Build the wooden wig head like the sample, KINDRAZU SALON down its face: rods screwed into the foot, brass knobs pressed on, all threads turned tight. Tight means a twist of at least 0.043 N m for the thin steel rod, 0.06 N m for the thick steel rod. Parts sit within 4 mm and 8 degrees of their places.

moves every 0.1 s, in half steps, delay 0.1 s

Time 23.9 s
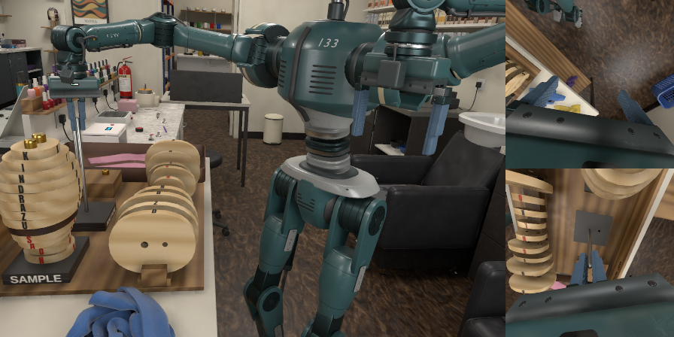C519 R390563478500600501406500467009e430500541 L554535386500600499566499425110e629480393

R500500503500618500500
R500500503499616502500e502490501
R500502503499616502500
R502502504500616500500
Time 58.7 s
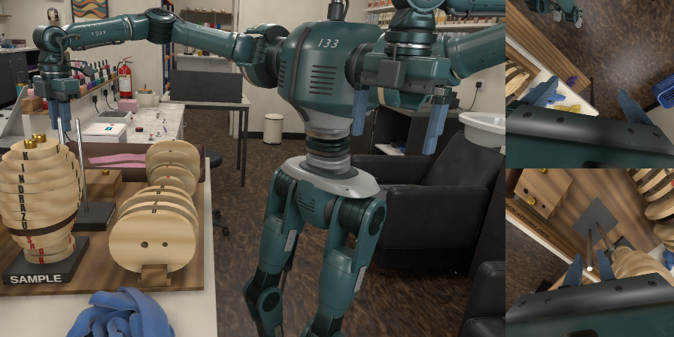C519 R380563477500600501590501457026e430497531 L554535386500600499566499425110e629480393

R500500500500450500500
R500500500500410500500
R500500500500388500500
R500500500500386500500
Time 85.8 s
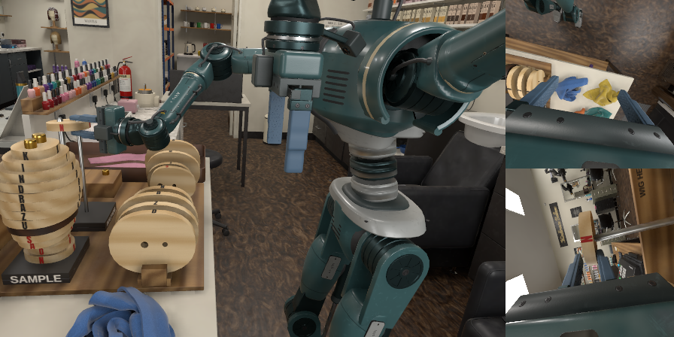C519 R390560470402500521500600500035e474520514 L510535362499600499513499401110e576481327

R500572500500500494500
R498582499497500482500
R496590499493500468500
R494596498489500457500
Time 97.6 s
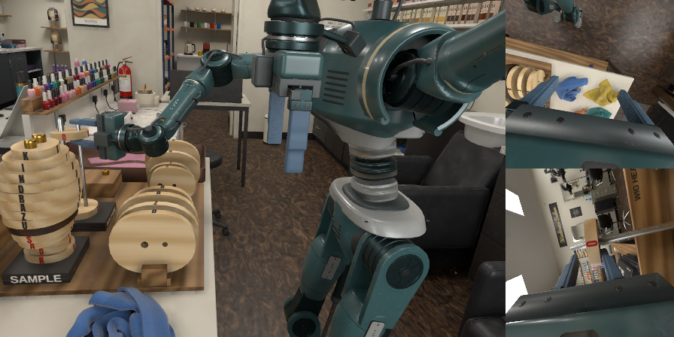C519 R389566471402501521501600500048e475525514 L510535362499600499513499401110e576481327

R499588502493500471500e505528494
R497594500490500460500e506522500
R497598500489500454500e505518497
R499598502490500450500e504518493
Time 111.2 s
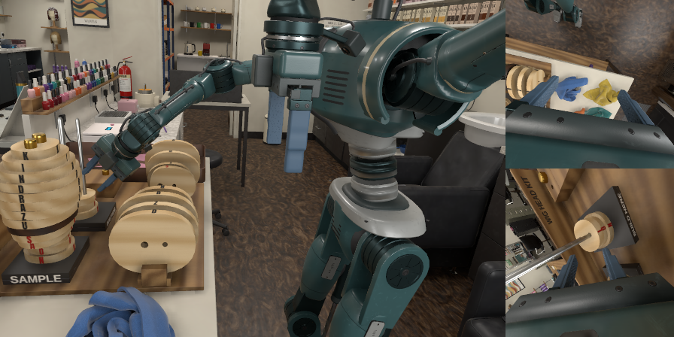C519 R402591471431571512569570483042e477524527 L510535362499600499513499401110e576481327

R572466569464514511500
R577486589455518517500
R583498600450522518500
R587500602448522519500
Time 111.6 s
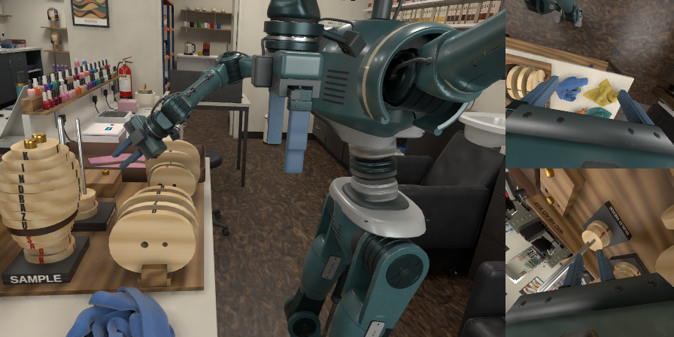C519 R417584486425566501560568457026e489526555 L510535362499600499513500401110e576481327

R587498602448520519500e618506621
R585498604448520519500
R585498604448520519500
R584496602449520520500
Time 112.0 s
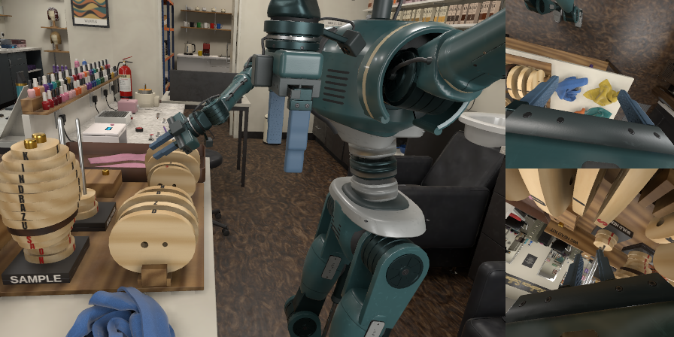C519 R435583507417554490543551426026e515526578 L510535362499600499513499401110e576481327

R584494605448522521500
R582496604449522520500
R574506592450518518500
R563518577455516517500
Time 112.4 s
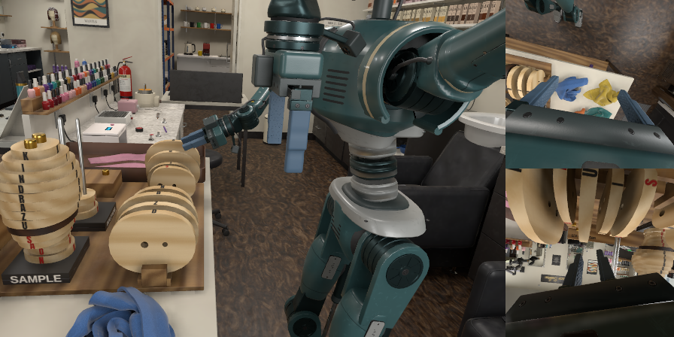C519 R453583529409538486524524406026e539516587 L510535362499600499513500401110e576481327

R547532553463512513500
R531540534473510511500
R515536516484506507500
R505526504490504505500
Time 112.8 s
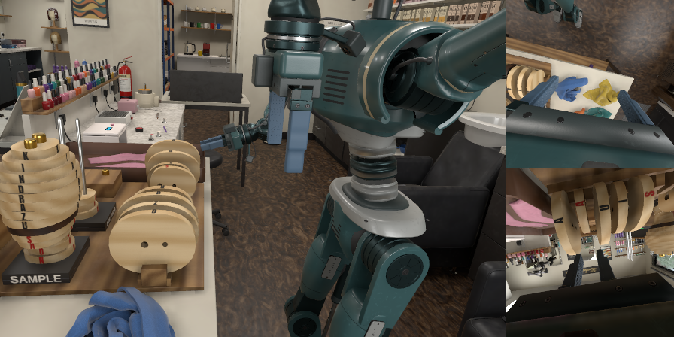C519 R462590539405527486515503401026e539517587 L510535362499600499513499401110e576481327

hold
R500504500
hold
hold
R500514500
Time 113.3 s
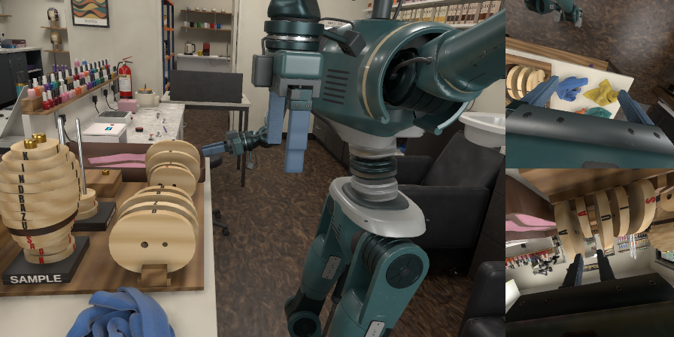C519 R462592539404525487514500401026e538518587 L510535362499600499513499401110e576480327

R500530500
R498550499
R496558499
R481552497
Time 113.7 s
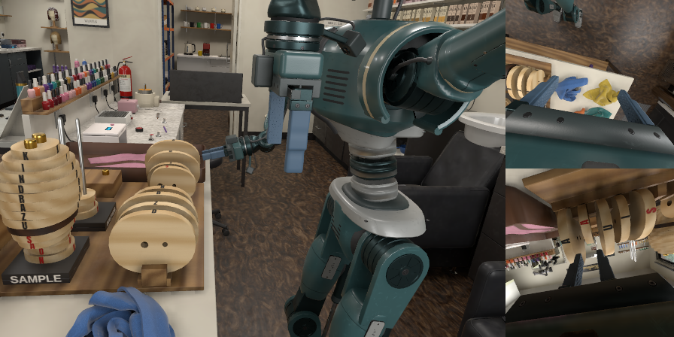C519 R462600539404525487514500401026e533525585 L510535362499600499513499401110e576480327

R464540496e463532485
R448528493
R441518492
R453512494
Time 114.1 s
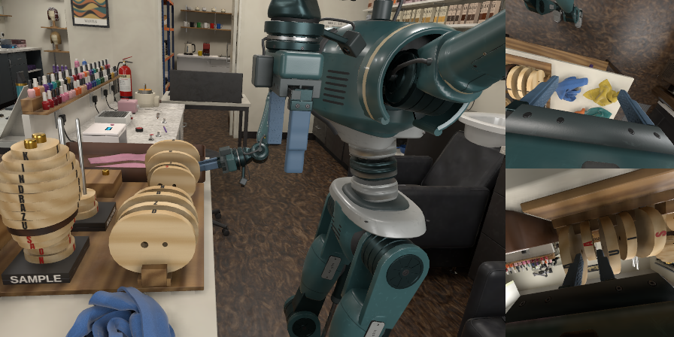C519 R454608538404525486514500401026e526531581 L510535362499600499513499401110e576481327

R470508495
hold
R496502499
hold
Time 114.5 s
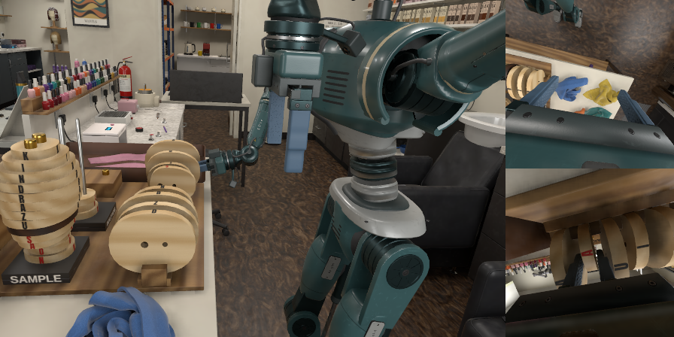C519 R448609537404525487514500401026e524533580 L510535362499600499513499401110e576481327

R500500500498500499474
hold
hold
hold
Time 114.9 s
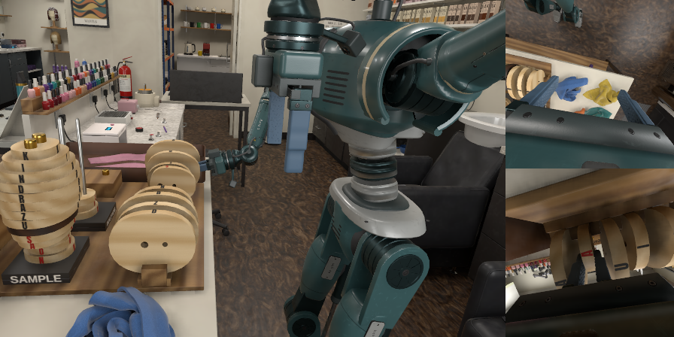C519 R448609537404526486514500401017e524533580 L510535362499600499513499401110e576481327

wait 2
R500486500
R500470500
R500444500
R500422500
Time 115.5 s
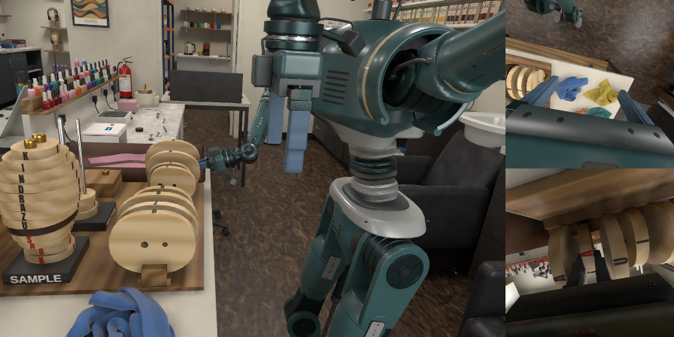C519 R448605537404526487514500401017e527529582 L510535362499600499513499401110e576481327

R500400500
R498388499502500501500
R495386493506500502500
R489396485512500502500
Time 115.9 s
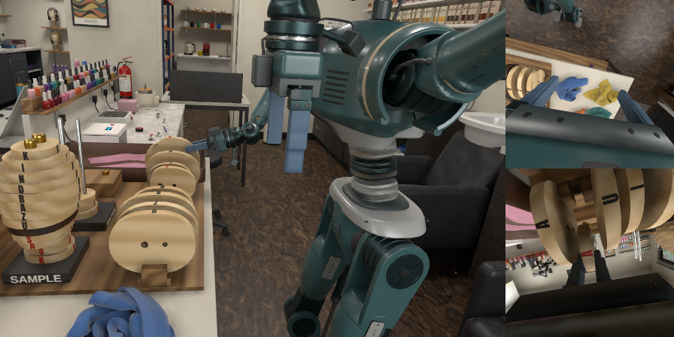C519 R448584537404527487514501401017e538517587 L510535362499600499513499401110e576481327

R476412469525500505500
R462428455539500507500
R449444436552500507500
R440454426562500508500e405542472
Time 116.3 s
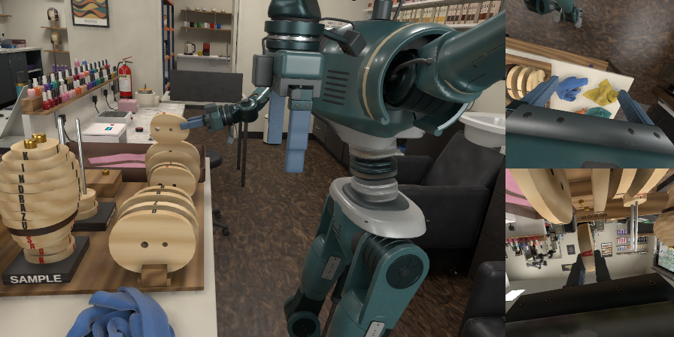C519 R442566530404525493513522403017e534518586 L510535362499600499513499401110e576481327

R437460423564500507500e390538459
R437458423566500509500
R437458420566500509500
R438458421566500509500
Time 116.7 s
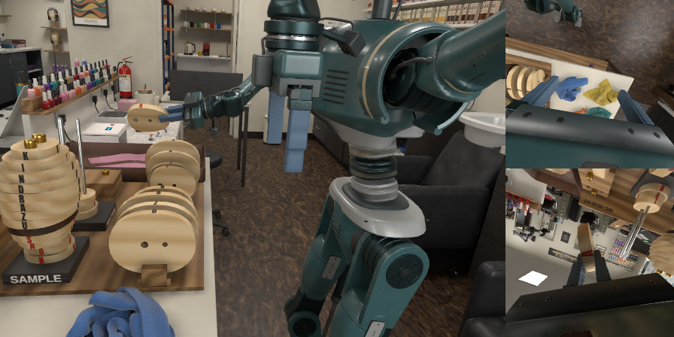C519 R429558514402520503511563423017e511525575 L510535362499600499513499401110e576481327

R437456420566500509500
R438456421564500507500e409496418
R438462421560500506500e418488415
R440472423554500507500e429488414
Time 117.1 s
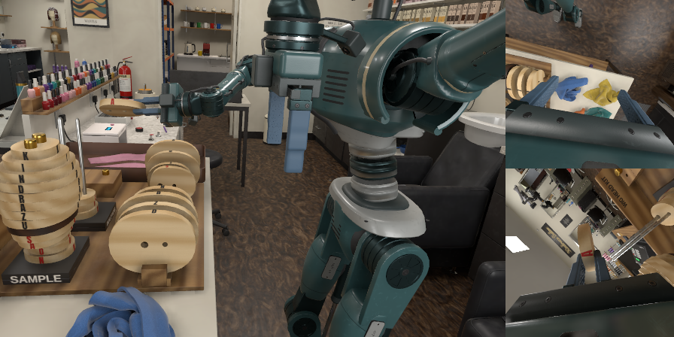C519 R416549497401510511505592461017e492525558 L510535362499600499513499401110e576481327

R438488424545498506500
R440498428537498505500
R446508436529500503500
R454512446520500504500
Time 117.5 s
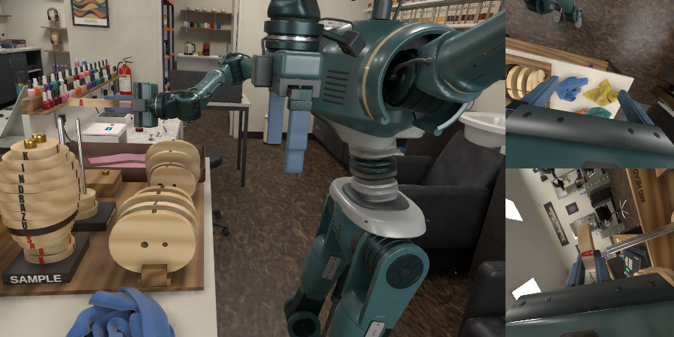C519 R403546481401502512501600491017e481525541 L510535362499600499513499401110e576481327

R469512463512500502500
R481510479507498501500
R491506492
hold
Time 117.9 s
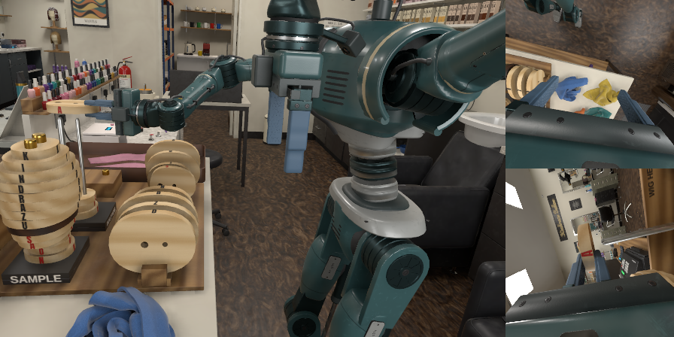C519 R397548474401500512500600500017e479527534 L510535362499600499513499401110e576481327

R501500498500500500500
hold
hold
hold
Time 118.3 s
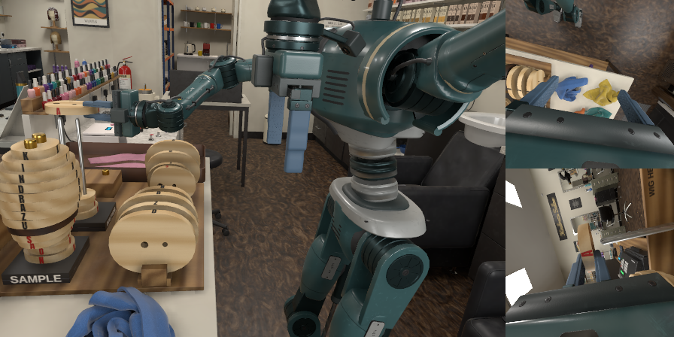C519 R397548474401500512500600500017e479527534 L510535362499600499513499401110e576481327

hold
R502502504
R502506507
R503510505
R502510501
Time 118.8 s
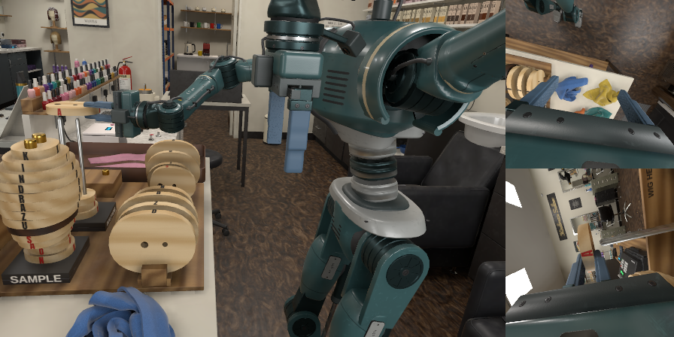C519 R397550475401500512500600500017e479527535 L510535362499600499513499401110e576481327

R500510500e498498496
R500510500
R500510500
R500512500
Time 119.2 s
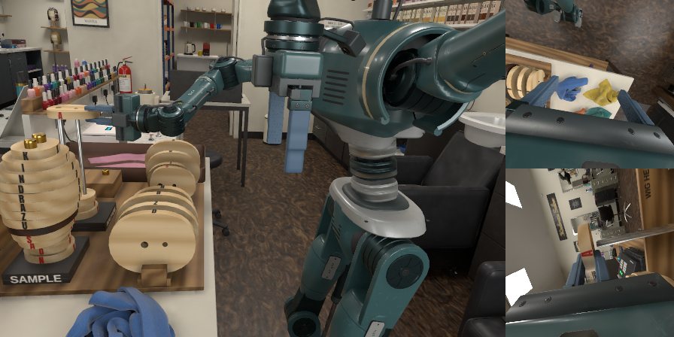C519 R397552475401500512500600500017e479528534 L510535362499600499513499401110e576481327

R500510500
R500510500
R500510500
R500510500
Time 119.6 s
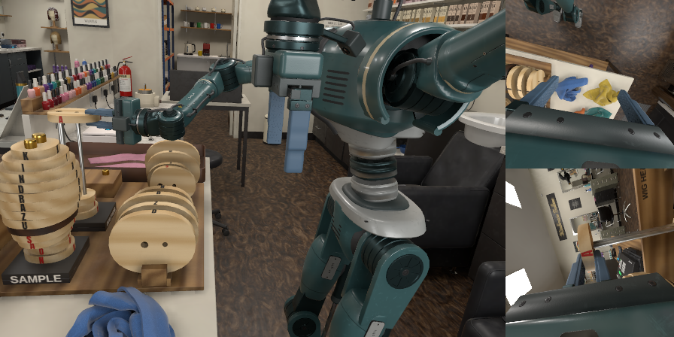C519 R397554475401500512500600500017e479529534 L510535362499600499513499401110e576481327

R500506500
hold
hold
R500506500
R500516500500500500523
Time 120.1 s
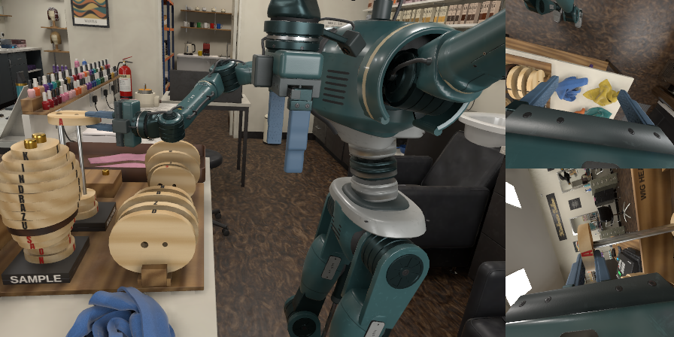C519 R397555475401500512500600500017e479529533 L510535362499600499513499401110e576481327

R500526500
R500532500
R500544500501502498500
R502556501500500494500
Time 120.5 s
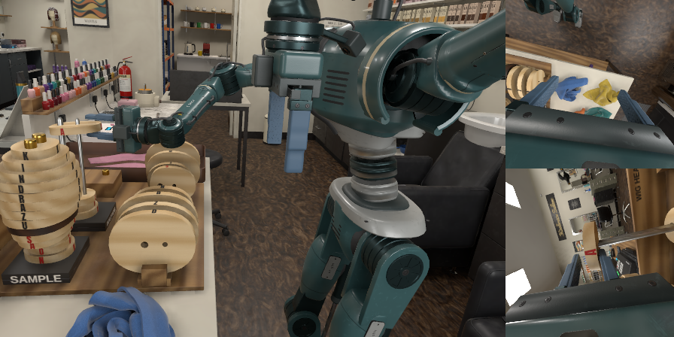C519 R397561475401500512500600500040e480533532 L510535362499600499513499401110e576481327

R503566500497500479500e502514494
R503574500494500464500e500504497
R503576500495500454500e500498500
R506578500494500451500
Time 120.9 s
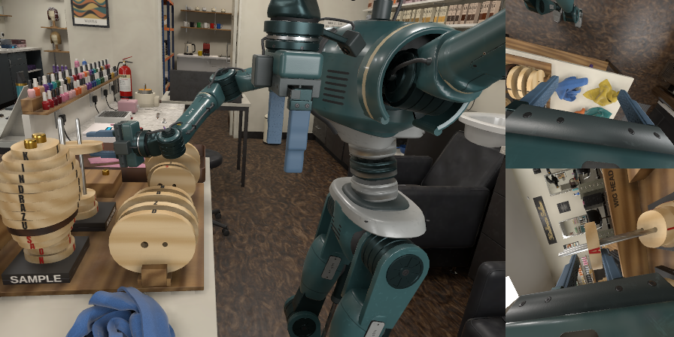C519 R398575475402518512518598498040e480535531 L510535362499600499513499401110e576481327

R506576500493500455500
R504574498493500465500
R503566500497500479500
R501558498
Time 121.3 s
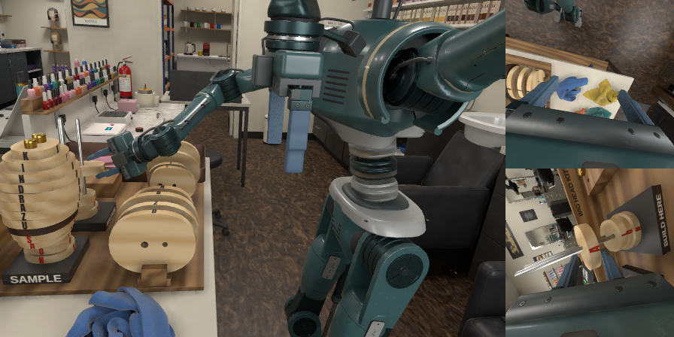C519 R398593475412547511546589494040e480538529 L510535362499600499513499401110e576480327

R501544498e502516486
R503528500
R513512500
R524506497
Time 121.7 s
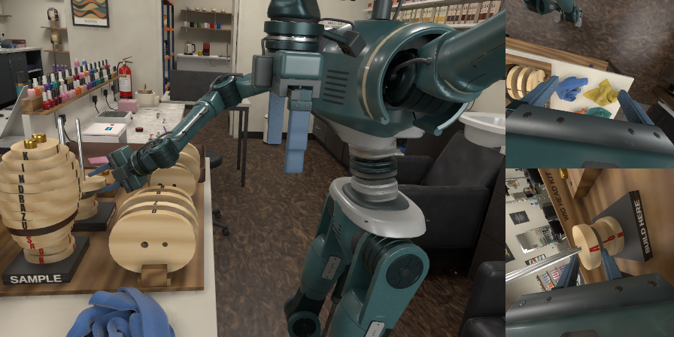C519 R399599475412547512547588494040e481541528 L510535362499600499513499401110e576481327

R527502496
R521500497
R511498499
hold
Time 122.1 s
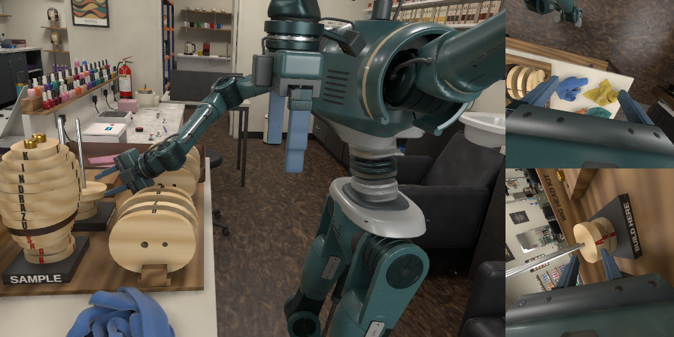C519 R404599474412547511547588494040e482541529 L510535362499600499513499401110e576481327

hold
hold
R508484499
R520466498
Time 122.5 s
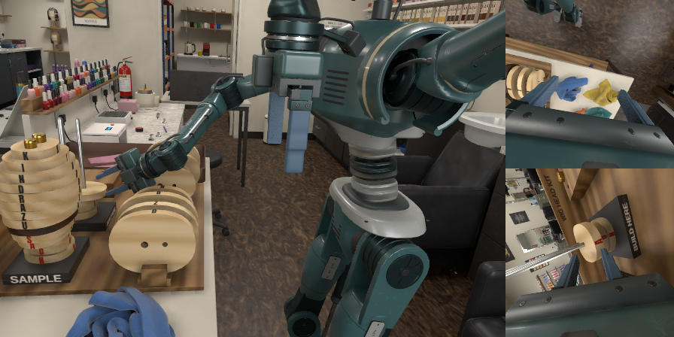C519 R405599474412547511547588494040e482541530 L510535362499600499513499401110e576481327

R537438500494502500500
R553426506489504501485e504464548
R565436519475508502500
R571460534461512503500
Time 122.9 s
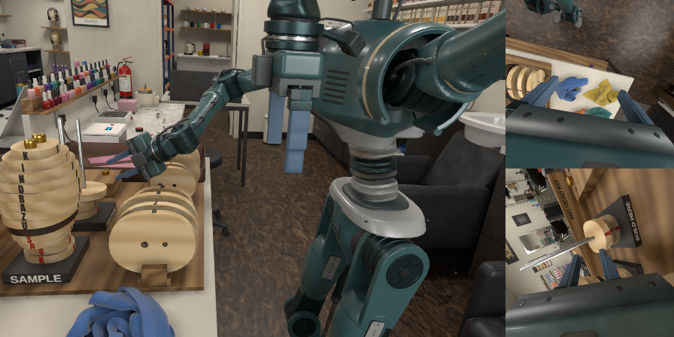C519 R415585475412547509546588485026e483535539 L510535362499600499513499401110e576481327

R576484549449516504500
R580496557440518506500
R582502561437518507500
R583504560435518505500e578504587
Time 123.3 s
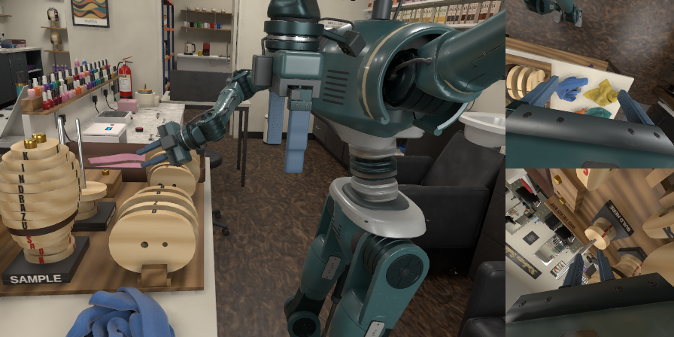C519 R431583487412547500539574446025e496539558 L510535362499600499513499401110e576481327

R583502560435520505500
R581502559435520505500
R580502560437520507500
R579504559437518507500
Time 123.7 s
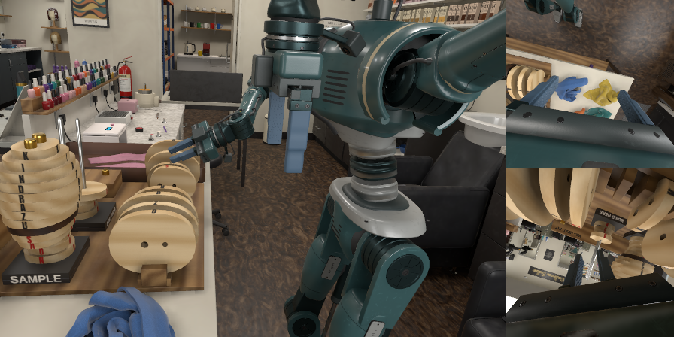C519 R451583501409541491525537410025e514537574 L510535362499600499513500401110e576481327

R571516552442516506500
R560530543449514504500
R542546528461512503500
R525554516472508502500
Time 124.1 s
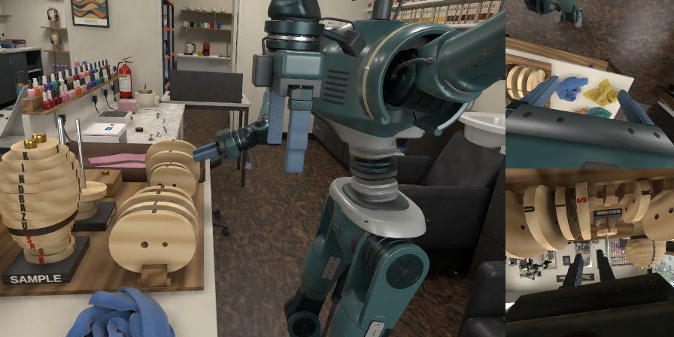C519 R461589508407536487516508402025e526534581 L510535362499600499513499401110e576481327

R513546506483504501500
R506532502e492512494
R502516501497502500500
R500504500
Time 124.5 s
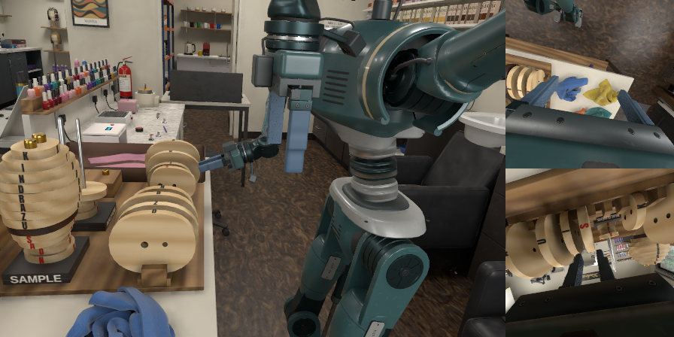C519 R463596509407534486514500401025e526537580 L510535362499600499513499401110e576481327

hold
hold
R497510500
R496522499
R488536498
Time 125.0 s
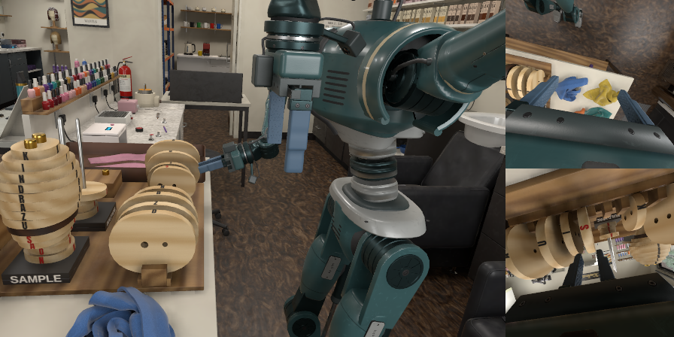C519 R463598509407534487514500401025e525539579 L510535362499600499513499401110e576481327

R479542498
R467536496
R461524493
R465514494
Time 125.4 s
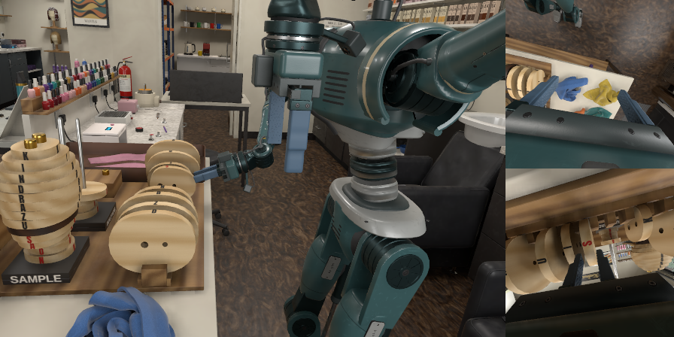C519 R458605508407534487514500401025e522543576 L510535362499600499513499401110e576481327

R477508496
R490502499
R497500500
hold
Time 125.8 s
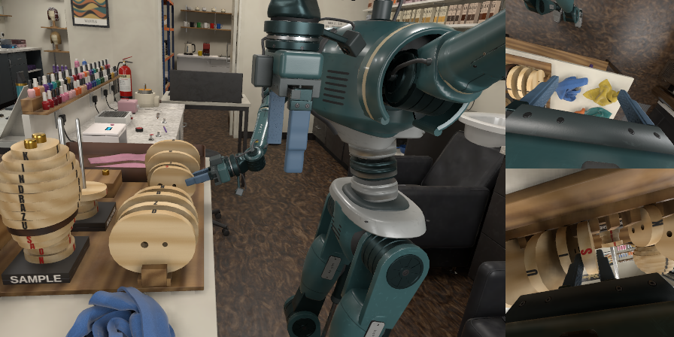C519 R454607508407534487514500401025e521544575 L510535362499600499513499401110e576481327

R500500500500500500475
hold
hold
hold
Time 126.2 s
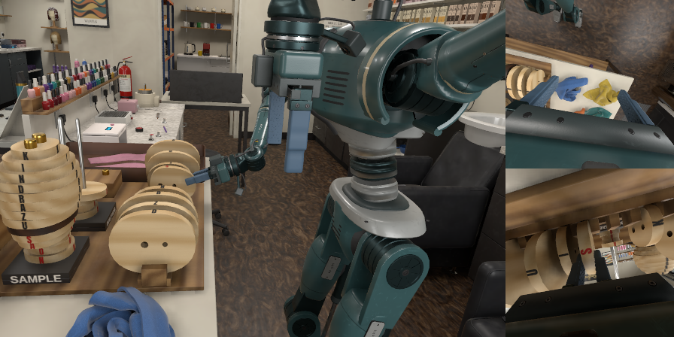C519 R454607508407534487514500401017e521544575 L510535362499600499513499401110e576481327

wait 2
R500488500
R500474500
R500446500
R500422500
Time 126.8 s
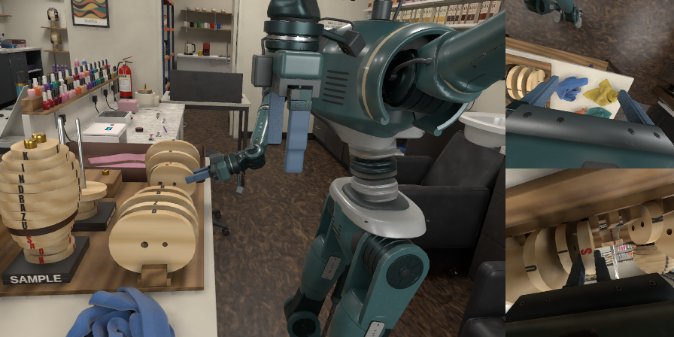C519 R454603508407535487514500401017e522541576 L510535362499600499513499401110e576481327

R500400500502500501500e511446525
R498388499e509442521
R492394494509500502500
R483404489519500503500
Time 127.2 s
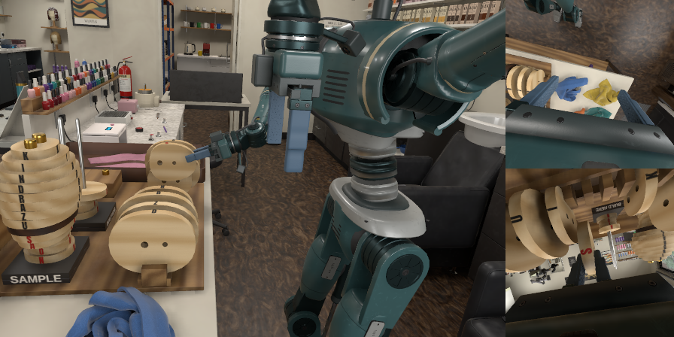C519 R454582508407535487514501401017e524531581 L510535362499600499513499401110e576481327

R469424481535500506500
R457438474546500508500
R448450466556500508500
R443454465560500509500
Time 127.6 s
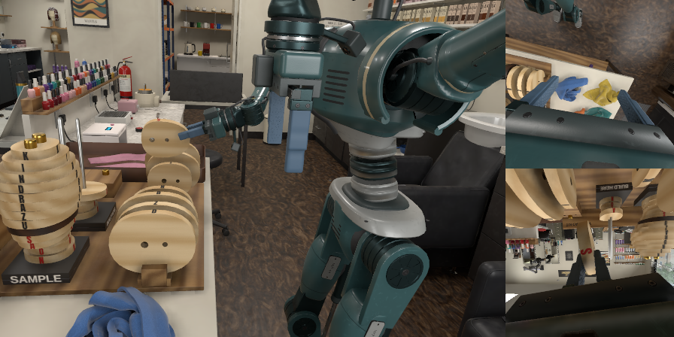C519 R445566502406533498513533406017e514533575 L510535362499600499513499401110e576481327

R442458464565500510500e415512436
R442458464566500509500
R443456462564500507500
R443456462564500507500
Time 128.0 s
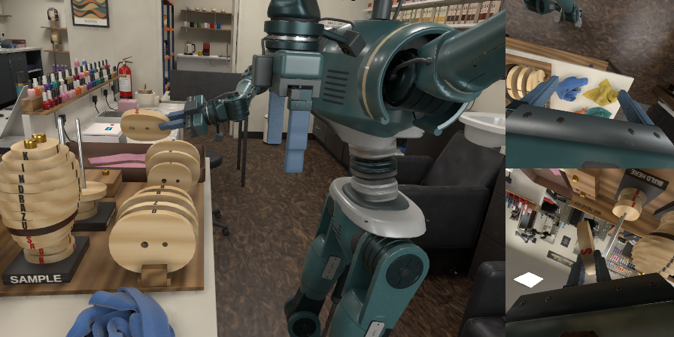C519 R434558496404525510510569428017e497534562 L510535362499600499513499401110e576481327

R443456462563500509500
R441458461563500509500e447476439
R439466461556500508500e453474441
R434476460549500507500e460478442
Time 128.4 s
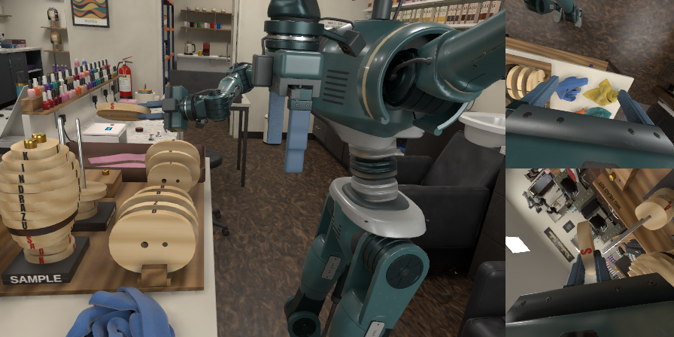C519 R422549488403512519505594466017e486530549 L510535362499600499513499401110e576481327

R430490459540498505500
R427502456531498503500
R431512460521500502500
R440512465516500503500
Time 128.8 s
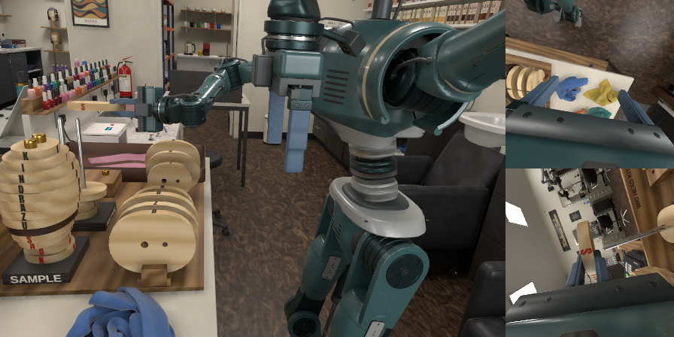C519 R407548479402503521501600492017e480529536 L510535362499600499513499401110e576481327

R457510477512498502500
R475506486507498501500
R488504495
hold
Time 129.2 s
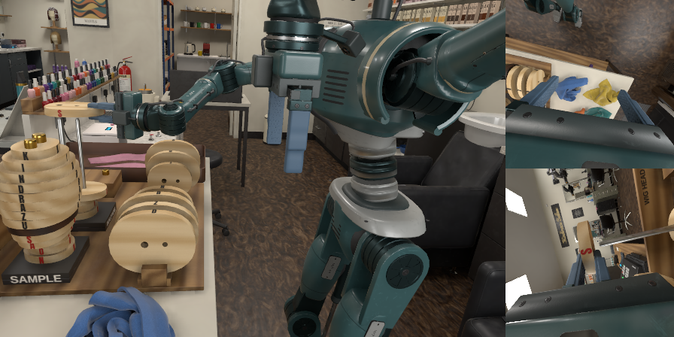C519 R399550474402500521500600500017e478530531 L510535362499600499513499401110e576481327

hold
hold
hold
R503502503
R502506504
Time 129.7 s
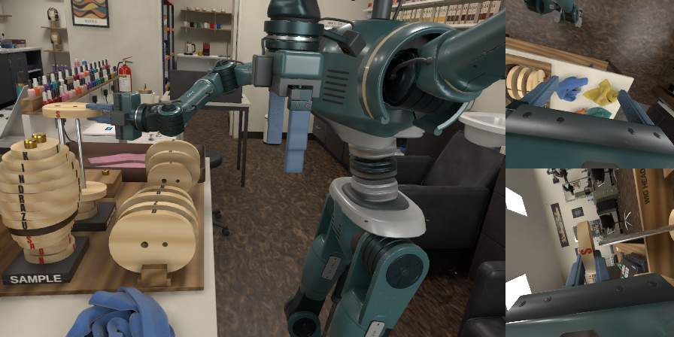C519 R399550474402500521500600500017e479530531 L510535362499600499513499401110e576481327

R502508504e498496499
R500510503
R500508500
R500510500
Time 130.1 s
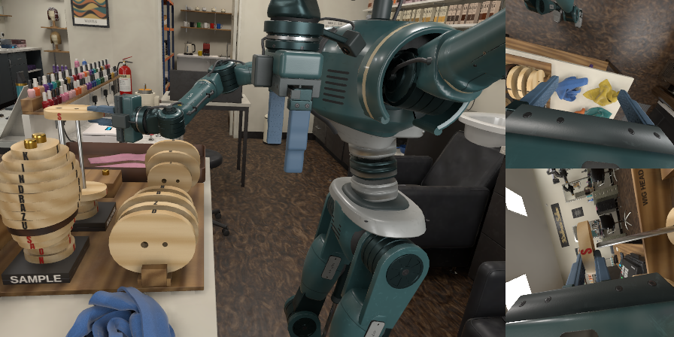C519 R399552475402500521500600500017e478530531 L510535362499600499513499401110e576481327

R501510498
R501510498
R500510500
R500510500
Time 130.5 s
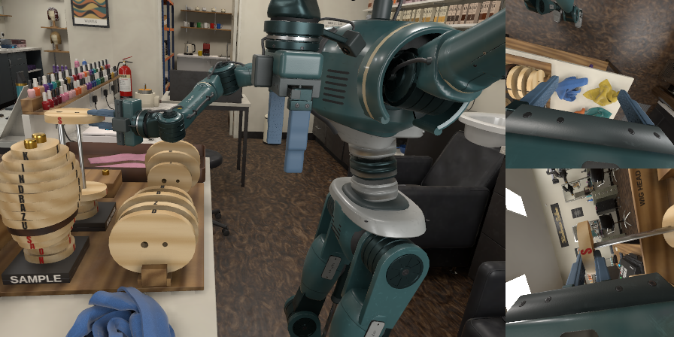C519 R399554475402500521500600500017e479531530 L510535362499600499513499401110e576481327

hold
R500502500
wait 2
R500506500
R500516500500500500527
